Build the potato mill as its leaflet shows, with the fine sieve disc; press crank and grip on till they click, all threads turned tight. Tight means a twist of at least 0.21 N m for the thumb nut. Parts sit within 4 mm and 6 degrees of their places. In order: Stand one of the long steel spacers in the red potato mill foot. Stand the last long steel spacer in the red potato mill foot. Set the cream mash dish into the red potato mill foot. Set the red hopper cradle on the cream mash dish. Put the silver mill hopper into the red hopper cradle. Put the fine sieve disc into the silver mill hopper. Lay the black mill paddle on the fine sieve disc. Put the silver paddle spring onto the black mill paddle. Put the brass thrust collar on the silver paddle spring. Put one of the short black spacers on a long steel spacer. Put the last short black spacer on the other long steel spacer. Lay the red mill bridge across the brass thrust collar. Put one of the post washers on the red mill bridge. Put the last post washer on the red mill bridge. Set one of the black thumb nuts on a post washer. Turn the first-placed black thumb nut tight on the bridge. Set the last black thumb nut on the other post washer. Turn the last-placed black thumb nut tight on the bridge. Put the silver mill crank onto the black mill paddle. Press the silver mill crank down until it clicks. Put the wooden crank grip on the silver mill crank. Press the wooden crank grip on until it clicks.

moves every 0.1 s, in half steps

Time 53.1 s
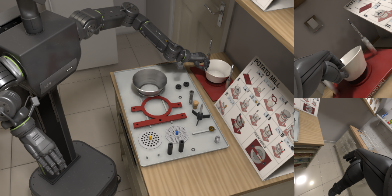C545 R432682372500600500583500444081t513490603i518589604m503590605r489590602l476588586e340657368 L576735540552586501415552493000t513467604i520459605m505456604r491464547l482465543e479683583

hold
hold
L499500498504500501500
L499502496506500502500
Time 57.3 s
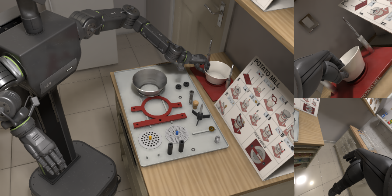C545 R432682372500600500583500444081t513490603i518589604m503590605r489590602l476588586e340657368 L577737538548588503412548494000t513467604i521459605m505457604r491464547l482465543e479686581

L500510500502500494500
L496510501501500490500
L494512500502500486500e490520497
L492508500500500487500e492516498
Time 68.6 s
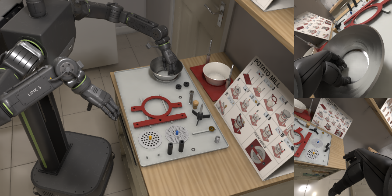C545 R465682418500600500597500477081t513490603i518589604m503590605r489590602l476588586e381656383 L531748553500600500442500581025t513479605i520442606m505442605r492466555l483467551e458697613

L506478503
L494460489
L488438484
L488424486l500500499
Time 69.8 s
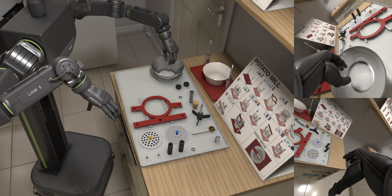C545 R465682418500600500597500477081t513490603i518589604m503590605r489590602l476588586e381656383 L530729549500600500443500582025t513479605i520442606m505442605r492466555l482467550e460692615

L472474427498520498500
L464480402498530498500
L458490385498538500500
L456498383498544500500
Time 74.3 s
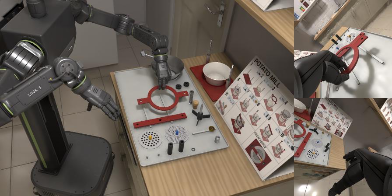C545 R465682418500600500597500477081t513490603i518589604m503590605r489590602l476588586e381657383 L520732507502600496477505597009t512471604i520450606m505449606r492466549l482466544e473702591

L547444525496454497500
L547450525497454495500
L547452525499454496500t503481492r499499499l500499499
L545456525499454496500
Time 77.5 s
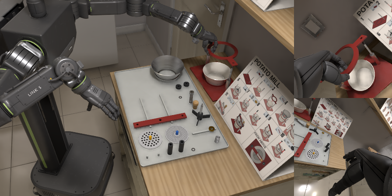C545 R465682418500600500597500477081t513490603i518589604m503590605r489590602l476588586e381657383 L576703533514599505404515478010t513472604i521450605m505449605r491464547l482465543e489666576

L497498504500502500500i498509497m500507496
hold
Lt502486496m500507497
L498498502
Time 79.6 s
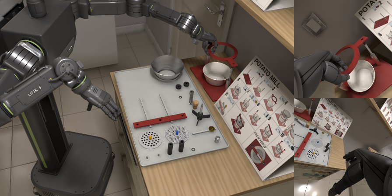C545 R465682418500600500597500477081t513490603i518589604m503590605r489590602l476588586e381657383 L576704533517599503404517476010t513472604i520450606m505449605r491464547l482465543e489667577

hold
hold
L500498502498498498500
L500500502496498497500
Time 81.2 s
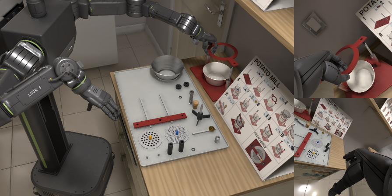C545 R465682418500600500597500477081t513490603i518589604m503590605r489590602l476588586e381657383 L577705533517598502405517475010t513472605i520450606m505449605r491464547l482465543e489668577

L496510501
L496510499
hold
L498502502
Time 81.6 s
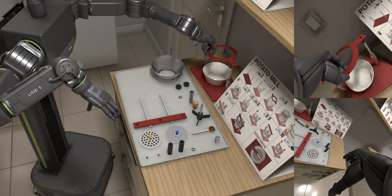C545 R465682418500600500597500477081t513490603i518589604m503590605r489590602l476588586e381657383 L576707533518598502405517475010t513472605i520450606m505449605r491464547l482465543e489669577

hold
hold
L498492502
L498486502
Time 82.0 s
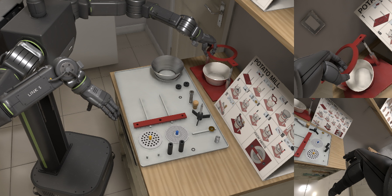C545 R465682418500600500597500477081t513490603i518589604m503590605r489590602l476588586e381657383 L576707533518598502405517475010t513472605i520450606m505449605r491464547l482465543e489669577

L498482500
L498482500
L498486500
hold
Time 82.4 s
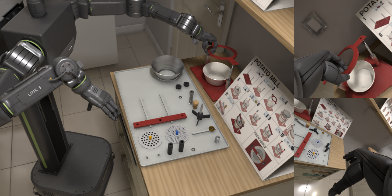C545 R465682418500600500597500477081t513490603i518589604m503590605r489590602l476588586e381657383 L577704533518598502405517475008t513471604i520450606m505451604r491464547l482465543e489668577

hold
hold
L498498502505502497500
L496498501507504493500
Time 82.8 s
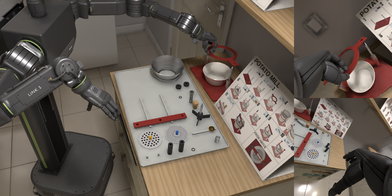C545 R465682418500600500597500477081t513490603i518589604m503590605r489590602l476588586e381657383 L577703533518598502405518475007t513471604i520452605m505451605r491464547l482465543e489668577

L496496501512504490500
L496496499514504488500
L496496499514504488500e502494498
L496498501511504492500
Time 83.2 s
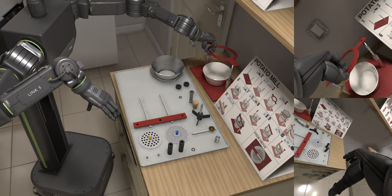C545 R465682418500600500597500477081t513490603i518589604m503590605r489590602l476588586e381657383 L576703533525596510406527480003t514469604i520451605m505456602r491464547l482465543e488668578

L498498502507502495500t500491497i499509497
hold
hold
hold
hold
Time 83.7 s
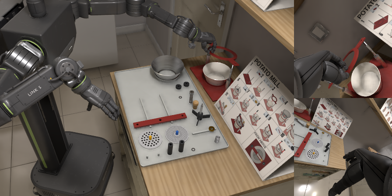C545 R465682418500600500597500477081t513490603i518589604m503590605r489590602l476588586e381657383 L576703533528595512406530481002t514468604i520450606m505456602r491464547l482465543e488667578

L496500499500502500500
hold
L498500498
L500500500t500489496i498509497
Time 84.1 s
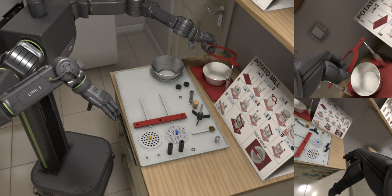C545 R465682418500600500597500477081t513490603i518589604m503590605r489590602l476588586e381657383 L576703533528595512406530481002t514468604i520450606m505456602r491464547l482465543e488667578

L500500502
hold
L497500504
L495500503
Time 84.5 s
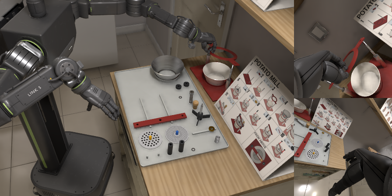C545 R465682418500600500597500477081t513490603i518589604m503590605r489590602l476588586e381657383 L577703533528595512406530482001t513466603i520450606m505456602r491464547l482465543e488667578

L494500501
L496500499
L498500498
L500502498
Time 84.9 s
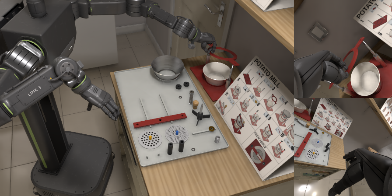C545 R465682418500600500597500477081t513490603i518589604m503590605r489590602l476588586e381657383 L576704533528595512406530482001t513466603i520449606m505456602r491464547l482465543e488668579

L500506500
L498510502
L498512502t501492497i499511496
L498510502
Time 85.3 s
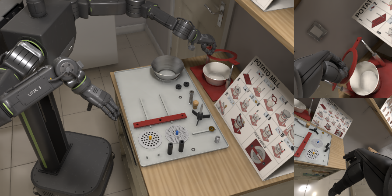C545 R465682418500600500597500477081t513490603i518589604m503590605r489590602l476588586e381657383 L576706533528595512406529482000t513462602i519456604m505455602r491464547l482465543e488668578

Lt499507503i501497501m501497503r500502508l501503508
hold
Lm500497502
Ll500500501
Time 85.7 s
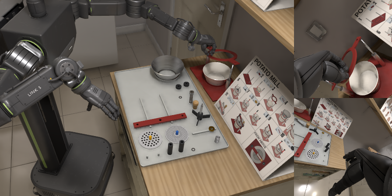C545 R465682418500600500597500477081t513490603i518589604m503590605r489590602l476588586e381657383 L576706533528595512406529482004t512469605i520452605m505452605r491466555l482468550e488669578

Lm500499500r500500501l500499500
Lt500504500i500497500m500497500
L498494502498500502500t500509500i500491500m500491500
L500492502493498503500t500510500i500490500m500490500
L501492504487496508500m500493500
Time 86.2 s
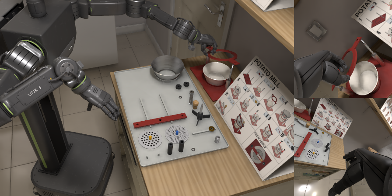C545 R465682418500600500597500477081t513490603i518589604m503590605r489590602l476588586e381657383 L576705533527596511406528481018t512476605i520445605m505445605r492466555l482467550e488669578

L501494506480492511500
L503498508473490516500
L505498509467488519500
L505498509464488523500
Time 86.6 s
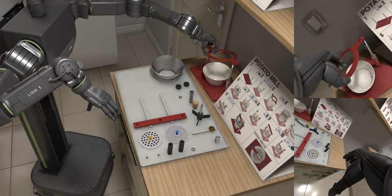C545 R465682418500600500597500477081t513490603i518589604m503590605r489590602l476588586e381657383 L577705534517599497405516472025t512479605i520442605m505442605r492466555l482467550e489669578

L505498507466488523500
L503500507471490520500
L503502505476492515500
L502504502484494510500
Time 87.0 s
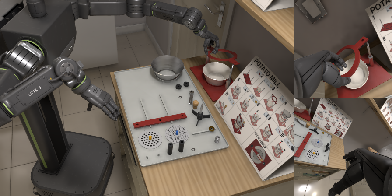C545 R465682418500600500597500477081t513490603i518589604m503590605r489590602l476588586e381657383 L578705534504598479406497465025t512479605i520442605m505442605r492466555l482467550e489668575

L500508500491496505500
L498510500
L496514499498500500500
L496514499
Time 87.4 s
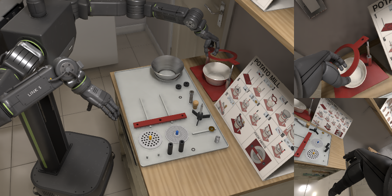C545 R465682418500600500597500477081t513490603i518589604m503590605r489590602l476588586e381657383 L578707533503597476407493464025t512479605i520442605m505442605r492466555l482467550e489669574

L498512500
L498506500
hold
hold
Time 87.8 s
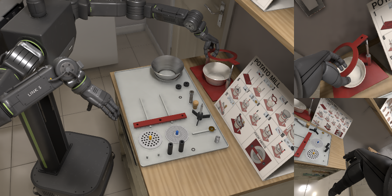C545 R465682418500600500597500477081t513490603i518589604m503590605r489590602l476588586e381657383 L578709533503597475407493464025t512479605i520442605m505442605r492466555l482467550e489670574

hold
L498500502t500497500i500501500m500501500
L498502502t500493500i500505500m500505500
hold
Lt500494500i500505500m500505500
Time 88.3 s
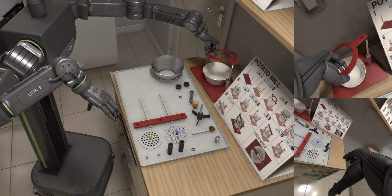C545 R465682418500600500597500477081t513490603i518589604m503590605r489590602l476588586e381657383 L578709533503597475407493464015t512474605i520446605m505446605r492466555l482467550e489670574

Lt500495500i500506500m500505500
Lt500499500i500504500m500501500
Lt501492497i499504498m500503498r500500499
Lt502483493i498506497m500507496r500500497l500500498
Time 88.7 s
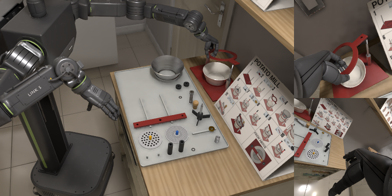C545 R465682418500600500597500477081t513490603i518589604m503590605r489590602l476588586e381657383 L578709533503597475407493464012t512472605i520448605m505448605r492466555l482467550e489670574

Lt503478491i498509496m499509495
Lt503480492m499509496
Li499510497m499510496r500500498l501500498
Lr500500498
L496498501502500498500r500500498l501500498
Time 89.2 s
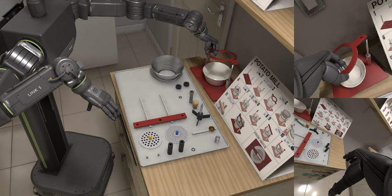C545 R465682418500600500597500477081t513490603i518589604m503590605r489590602l476588586e381657383 L578709533503597475407493464010t512471604i520448605m505448605r492466551l483467547e489670574

L496496499505500497500
L496494499507500495500r500500498l500500498
L494494497509502495500
L492494497509502495500
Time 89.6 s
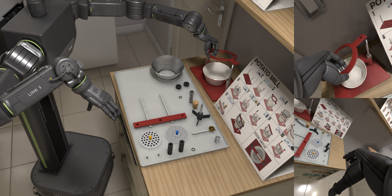C545 R465682418500600500597500477081t513490603i518589604m503590605r489590602l476588586e381657383 L578709533505598480407497464010t512470604i520448605m505447605r492466549l482467545e489670575

L492494497509502493500t503482493i498511496r500499498l500499498
L492492497509502493500
L492492497509502493500
L495492495509502495500
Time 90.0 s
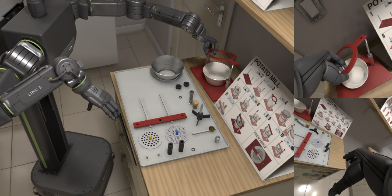C545 R465682418500600500597500477081t513490603i518589604m503590605r489590602l476588586e381657383 L577708533509599485406503465010t511470604i520447605m505447606r492466548l482466543e489670576

L498498500500500500500
L498498498498500500500m500511495r500499499l500499500
hold
hold
hold
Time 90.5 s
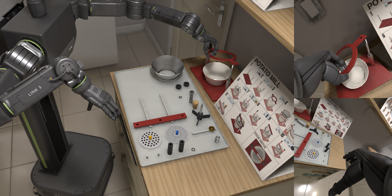C545 R465682418500600500597500477081t513490603i518589604m503590605r489590602l476588586e381657383 L577709533509599485406503465010t512470604i520447605m506447605r492465547l482465543e489670575

hold
hold
L501498496503498494500
L501500494505496491500
L503502494506492489500
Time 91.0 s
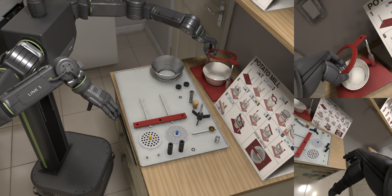C545 R465682418500600500597500477081t513490603i518589604m503590605r489590602l476588586e381657383 L578709533512598487407507463010t512470604i520447605m506447605r492465547l482465543e489671575

L503502494504492488500
L503502494504490488500
L503504494503490490500
L501504494507492493500
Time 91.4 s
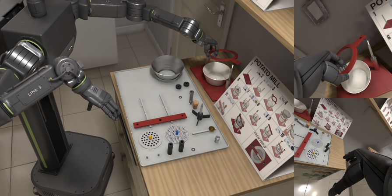C545 R465682418500600500597500477081t513490603i518589604m503590605r489590602l476588586e381657383 L579710532518598490410513458010t512470604i520447605m506447605r492465547l482465543e489672574

L501506494511496495500
L499506494512498498500
L499506496512498498500
L499506496512498498500t504483494r499499500
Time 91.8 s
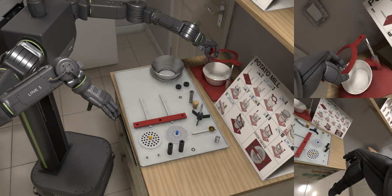C545 R465682418500600500597500477081t513490603i518589604m503590605r489590602l476588586e381657383 L580712532520598498411517457010t512470604i520447605m506447605r492465547l482465543e489672570

L499506496512500500500
L499504496508500499500
hold
hold
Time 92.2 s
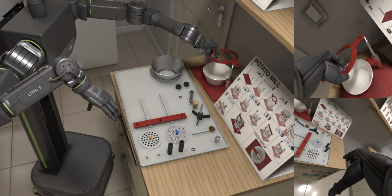C545 R465682418500600500597500477081t513490603i518589604m503590605r489590602l476588586e381657383 L580713531520598502411519458010t513470604i520447605m506448605r491464547l482465543e490672568

hold
L496498501
L497498504
hold
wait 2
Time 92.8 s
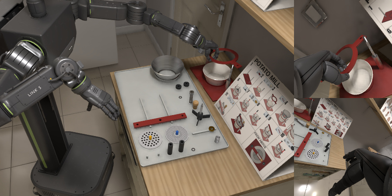C545 R465682418500600500597500477081t513490603i518589604m503590605r489590602l476588586e380657383 L580713531520598502411519458010t513471604i520448605m506448605r491464547l482465543e490672568

hold
hold
hold
L497496504t502483493m499511494
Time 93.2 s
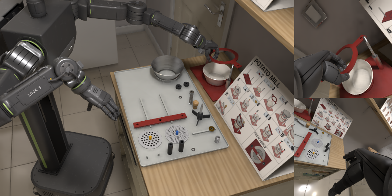C545 R465682418500600500597500477081t513490603i518589604m503590605r489590602l476588586e380657383 L580713531520598502411519458010t513471604i520448605m506448605r491464547l482465543e490672568

hold
hold
L495498503
hold
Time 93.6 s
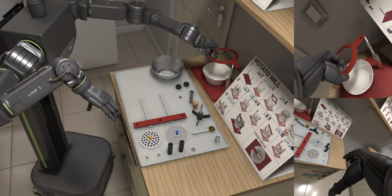C545 R465682418500600500597500477081t513490603i518589604m503590605r489590602l476588586e381657383 L580713532520598502411519458010t513471604i520448605m506448605r491464547l482465543e490672568

hold
hold
L497494504
L497488504
L497486504500500500500
